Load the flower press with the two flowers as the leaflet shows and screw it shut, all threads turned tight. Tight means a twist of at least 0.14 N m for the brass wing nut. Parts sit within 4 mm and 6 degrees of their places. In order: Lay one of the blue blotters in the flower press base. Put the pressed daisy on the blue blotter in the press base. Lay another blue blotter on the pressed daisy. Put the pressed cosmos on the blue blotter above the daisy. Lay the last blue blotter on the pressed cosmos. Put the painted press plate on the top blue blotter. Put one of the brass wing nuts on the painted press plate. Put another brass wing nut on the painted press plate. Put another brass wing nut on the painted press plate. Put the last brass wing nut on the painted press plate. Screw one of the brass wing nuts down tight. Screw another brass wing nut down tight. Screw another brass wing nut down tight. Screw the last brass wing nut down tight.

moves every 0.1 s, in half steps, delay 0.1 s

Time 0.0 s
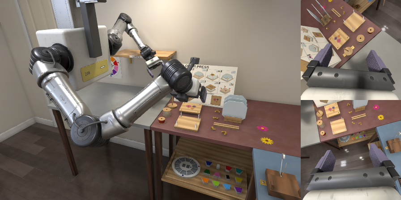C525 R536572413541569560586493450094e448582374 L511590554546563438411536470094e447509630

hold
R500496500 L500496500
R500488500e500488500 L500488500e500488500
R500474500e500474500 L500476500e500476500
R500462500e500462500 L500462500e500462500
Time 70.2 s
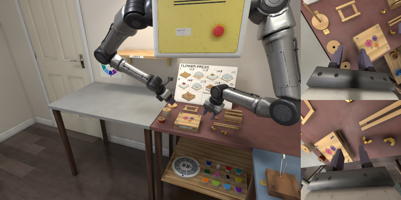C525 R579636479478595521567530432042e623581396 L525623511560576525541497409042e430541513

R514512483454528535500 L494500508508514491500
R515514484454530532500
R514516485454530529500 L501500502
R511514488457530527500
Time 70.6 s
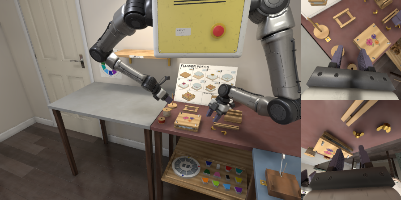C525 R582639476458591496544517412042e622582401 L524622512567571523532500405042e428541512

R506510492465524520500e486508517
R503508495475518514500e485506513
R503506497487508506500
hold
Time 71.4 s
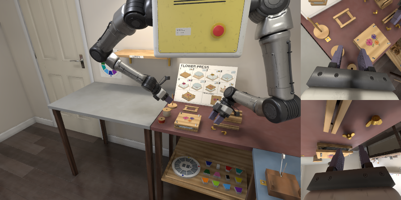C525 R583641474445582484528500404042e620583404 L524622512567571523533500406042e428541511

R489548499500502500500
R489552496
R495542497
R500524500
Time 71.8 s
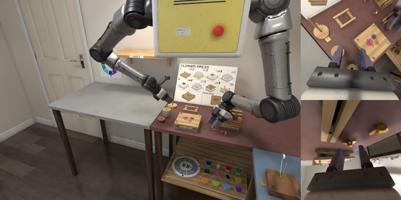C525 R581650474445582484528500404042e618584406 L524622512567571523533500406042e428541512

R501508502
hold
R500500500500500500483
hold
R500502500
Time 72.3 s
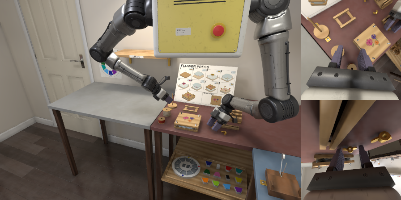C525 R582652474445582484528500404042e618584406 L524622512567571523533500406042e428541511

hold
hold
hold
hold
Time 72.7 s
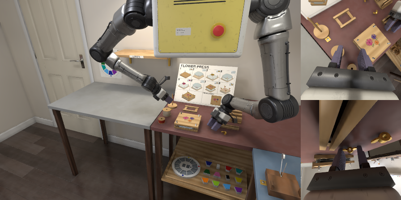C525 R582652474445582484528500404033e618584406 L524622512567571523533500406042e428541511

hold
R500476500505498496500e497498487
R498456501513492491500
R496458501527482482500
R494476500536474474500
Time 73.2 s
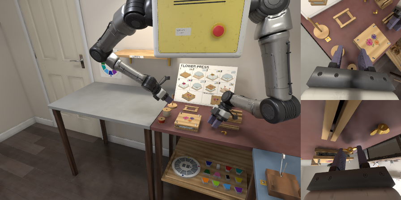C525 R581646474451586489534507406033e619583402 L524622512567571523533500406042e428541512

R492486499542468472500
R487488501544466472500e508486469
R486490502544464472500e506488471
R482492500543462473500e507488475
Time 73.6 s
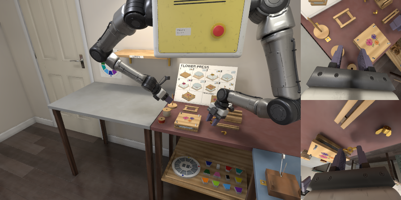C525 R579643474469595508558525422033e621581396 L524622512567571523533500406042e428541512

R482494500543460476500e513488478
R480494499541458477500e514486480
R479496497541458480500e517488483
R479496500540456481500e518488484
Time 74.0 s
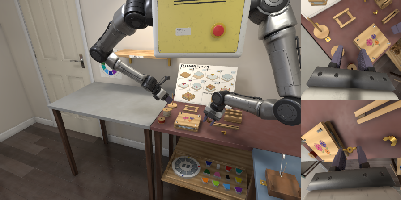C525 R575642474479593529581533452033e624578392 L524622512567571523533500406042e428541511

R479496500540456481500e519490489
R477498498540454481500e520490493
R476498497539454484500
R476498497538454486500
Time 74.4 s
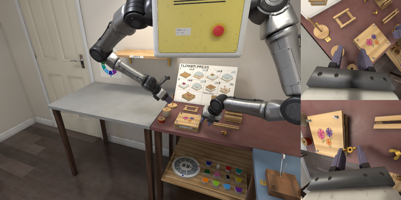C525 R570641474477585548595531491033e628576391 L524622512567571523533500406042e428541511

R475498498538452486500
R473498497536452487500
R473498497536452490500
R473500497536450490500
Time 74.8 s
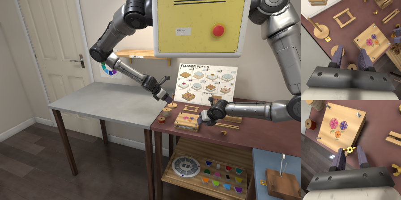C525 R565641473466573559593520530033e634575393 L524622512567571523533500406042e428541511

R475502495537450491500
R476504494534452494500
R479504494527460495500
R486504499520470496500
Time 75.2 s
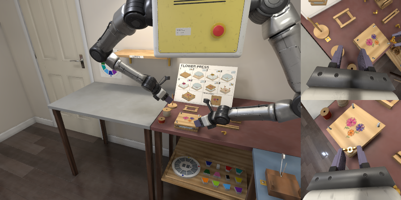C525 R560642472449560561578504562033e639575398 L524622512567571523533500406042e428541511

R493502498511482498500
hold
hold
hold
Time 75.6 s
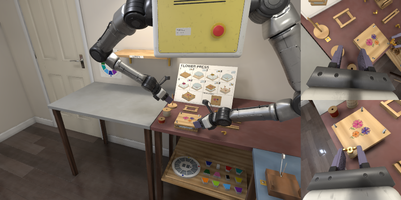C525 R559642472444557560573500568033e640575400 L524622512567571523533500406042e428541511

R498504501500502500500
R497508500499504498500
R497512497
R499512498
R501510502
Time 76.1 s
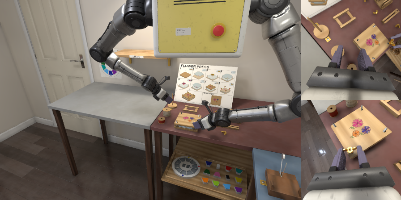C525 R559643471445558561574500567033e638576398 L524622512567571523533500406042e428541511

hold
hold
hold
R504492502
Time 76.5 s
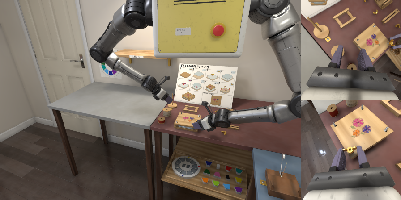C525 R558644471445557561574500567033e638576398 L524622512567571523533500406042e428541511

R504482502
R501482502
hold
hold
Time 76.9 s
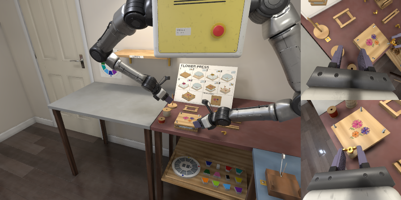C525 R559641472446558560574500567033e640575399 L524622512567571523533500406042e428541511

hold
R498506501499500508500
R497512500499500514500
R497516500499500511500
